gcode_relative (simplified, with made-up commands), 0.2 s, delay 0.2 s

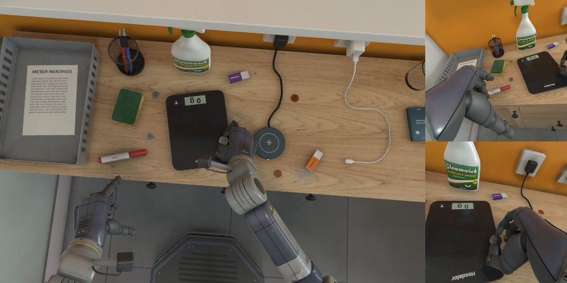R 590 -7 57, 13 36 -92, 94 -33 1, 10, tips 18 28 107, 18 63 108, 6 43 68, -10 41 60, -22 41 54. L 407 201 214, 15 -29 -94, -93 -37 -4, 72, tips 15 12 123, 15 -106 124, 6 -44 75, -10 -40 66, -22 -39 60. Camera 449 19 950, 15 0 -99, 7 -100 1

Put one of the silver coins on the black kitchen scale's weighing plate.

T1 G91 G1 X1.6 Y10.7 Z-14.8 A0.1 B0.0 C0.3 S0.0
T1 M100 (middle) 0.0 0.2 -1.2
T1 M100 (ring) 0.0 0.2 -1.2
T1 M100 (little) -0.9 0.0 -1.2
T2 G91 G1 X0.0 Y0.0 Z0.0 A0.0 B0.0 C0.0 S71.6
